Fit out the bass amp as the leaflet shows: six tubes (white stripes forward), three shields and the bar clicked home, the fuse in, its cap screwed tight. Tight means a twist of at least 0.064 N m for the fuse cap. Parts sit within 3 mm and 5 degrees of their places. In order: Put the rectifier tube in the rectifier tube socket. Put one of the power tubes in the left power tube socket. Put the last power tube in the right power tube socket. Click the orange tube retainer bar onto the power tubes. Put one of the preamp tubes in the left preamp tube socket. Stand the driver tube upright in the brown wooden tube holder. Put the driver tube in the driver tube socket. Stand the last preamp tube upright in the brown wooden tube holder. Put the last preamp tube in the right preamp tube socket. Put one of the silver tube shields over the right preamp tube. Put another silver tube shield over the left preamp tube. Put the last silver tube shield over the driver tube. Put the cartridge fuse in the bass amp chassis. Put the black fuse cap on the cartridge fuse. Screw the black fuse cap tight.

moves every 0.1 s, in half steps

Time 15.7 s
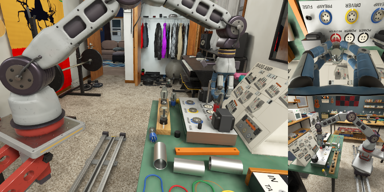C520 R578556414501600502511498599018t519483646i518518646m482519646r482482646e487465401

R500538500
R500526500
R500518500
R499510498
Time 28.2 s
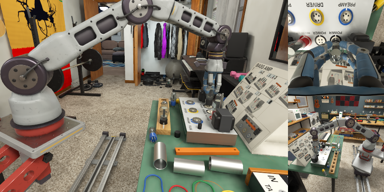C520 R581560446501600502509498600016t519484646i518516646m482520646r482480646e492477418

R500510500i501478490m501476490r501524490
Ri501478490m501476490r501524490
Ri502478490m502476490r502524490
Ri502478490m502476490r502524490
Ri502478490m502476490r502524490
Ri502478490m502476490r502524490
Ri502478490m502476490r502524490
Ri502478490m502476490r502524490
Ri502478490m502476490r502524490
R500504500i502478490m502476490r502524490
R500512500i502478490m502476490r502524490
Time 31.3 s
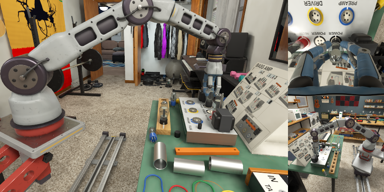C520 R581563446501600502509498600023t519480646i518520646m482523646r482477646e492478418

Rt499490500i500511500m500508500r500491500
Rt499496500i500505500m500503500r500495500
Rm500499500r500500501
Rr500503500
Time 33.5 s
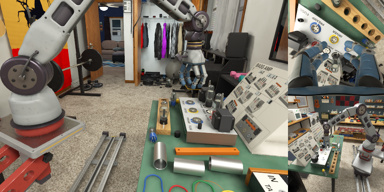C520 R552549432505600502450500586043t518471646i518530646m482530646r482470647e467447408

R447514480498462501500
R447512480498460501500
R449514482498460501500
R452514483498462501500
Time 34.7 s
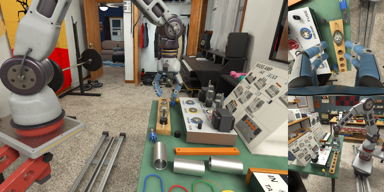C520 R525556421502600502402501522043t518471646i518530646m482530646r482470647e451436402

R482514489499476503500
R490520495498486501500
R497518497
hold
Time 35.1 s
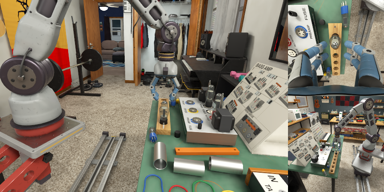C520 R523559420501600501400501510043t518471646i518530646m482530646r482470647e452436402

hold
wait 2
R501520497
R502538493
R500552494
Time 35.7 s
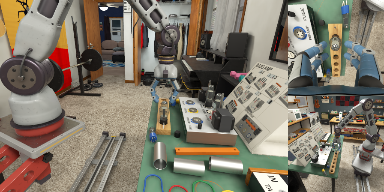C520 R523563419501600501400501510043t518471646i518530646m482530646r482470647e454438402

R501550496500500500500
R500548500
R500538500
R498522501
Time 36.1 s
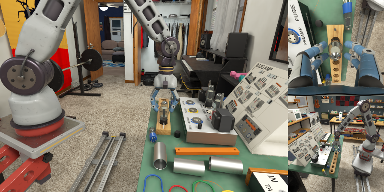C520 R523573419500600501400500510043t518471646i518530646m482530646r482470647e460441403

hold
hold
Rt500501500i500499500m500499500r500502500
Rt500504500i500496500m500496500r500505500
hold
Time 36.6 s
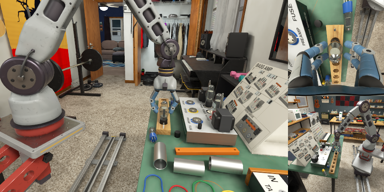C520 R523574418501600501400501510041t518472646i518529646m482529646r482472646e460441403

Rt500504500i500496500m500496500r500505500
Rt500504500i500496500m500496500r500505500
Ri500496500m500496500r500505500
Rt500504500i500496500m500496500r500505500
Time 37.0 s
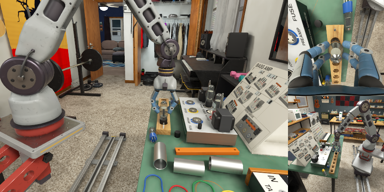C520 R523573418501600501400501510030t518477646i518524646m482524646r482478646e460441403

Rt500504500i500496500m500496500r500505500
Ri500496501m500496501r500500501
Rt500498500i500501500m500496500r500499500
Rt500503500i500495499m500496499r500507498
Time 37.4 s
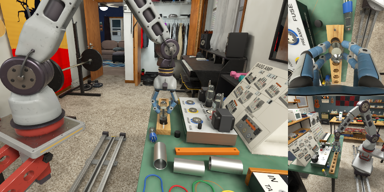C520 R523573418501600501400501510027t518478646i518522647m482521647r482479647e460441403

Rt500510497i500486495m500488495r500517494
Rt500513495i500483494m500485494r500520492
Rr500518493
R500498500t500510496
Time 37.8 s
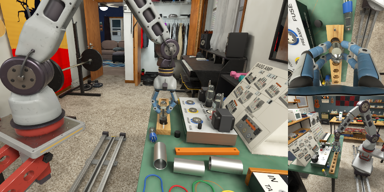C520 R523573418501600501400501510022t518482645i518520646m482519646r482483646e460441403

R502484499t500509497i500484494m500485495r500516494
R502468499
R500462500
R500468500
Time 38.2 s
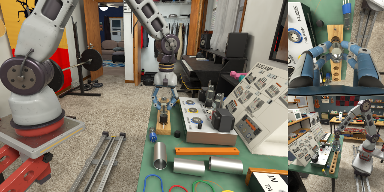C520 R523568418501600501400501510022t519482645i518520646m482519646r482483646e457439403

R500480500
Rt500510497i500483494m500485494r500518493
Rt500512496i500481493m500482493r500520492
Rt500513495i500478491m500480491r500522490
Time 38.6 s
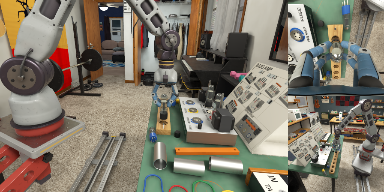C520 R523566418501600501400501510022t519482646i518520646m482519646r482483646e456438402

Rt499514494i500477490m500479490r500523489
Rm500479491
Rr500523490
hold
hold
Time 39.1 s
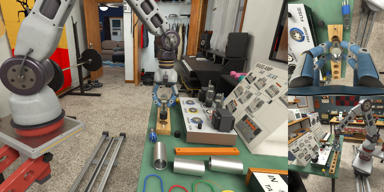C520 R523566418501600501400501510021t519482646i518519646m482518645r482483646e456438402

R519490506499500504500
R542480511498500507500
R569470516497500510500
R583462520498500511500
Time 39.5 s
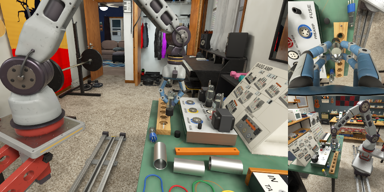C520 R532561421496600499401496510021t519482646i518519646m482518645r482483646e460441404

R595462524498500511500
R600462525497500510500
R601470524498500507500
R603476524
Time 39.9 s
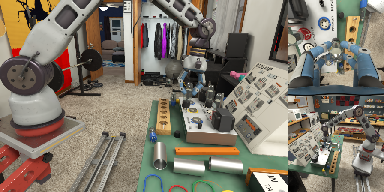C520 R552554426489599498401489510021t519482646i518519646m482518645r482483646e473452407

R603488522501500497500
R605496521501502491500
R601506518502502489500
R592512515502500487500
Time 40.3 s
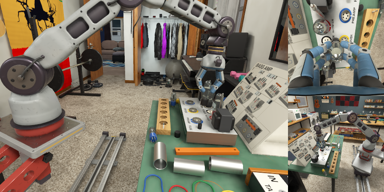C520 R573554430494600499401494510021t519482646i518519646m482518645r482483646e486466409

R565518509502500489500
R538520506
R515514501
R506506500501500497500
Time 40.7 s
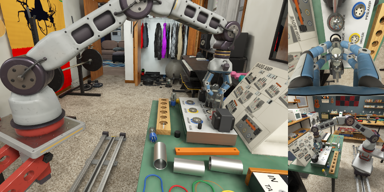C520 R580557431497600500401497510021t519482646i518519646m482518645r482483646e492474410

hold
hold
hold
R500504500499494498500
R498508501499490498500
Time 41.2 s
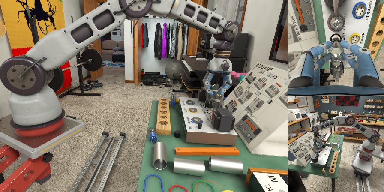C520 R580557431499600500400499509021t519482646i518519646m482518645r482483646e491473410

R497512499499490498500
R499512498499492498500
R499514498
R500512500
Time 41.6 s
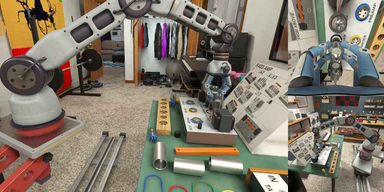C520 R580559431500600499400500503021t519482645i518519645m482518645r482483646e491473410

R500510500i501478491m501480492r501523490
R500512500
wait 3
R499500498
R499490498
